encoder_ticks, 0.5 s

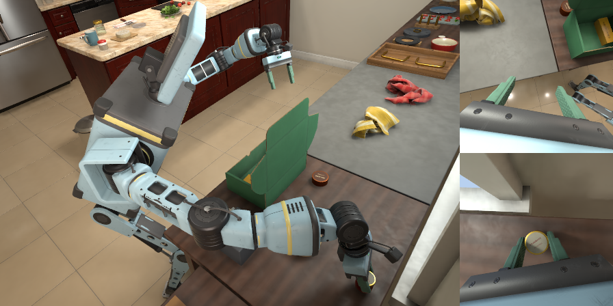R joints 123 37 -89 44 -101 73 29, 741 -445 40, 33 -13 -93, -35 -94 1, 44. L joints 116 60 -54 94 -79 95 -24, 556 326 196, 23 -41 -88, -87 -49 0, 82. Torso joints 315. Base. Camera 508 -855 803, -14 76 -64, 99 10 -10
3450,2466,1038,2549,897,2876,2379,44,3371,2728,1438,3115,1150,3133,1776,82,315,0,0,2048

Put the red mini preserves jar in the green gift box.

3464,2485,1027,2589,899,2887,2406,39,3370,2729,1438,3116,1150,3132,1776,82,316,0,0,2048
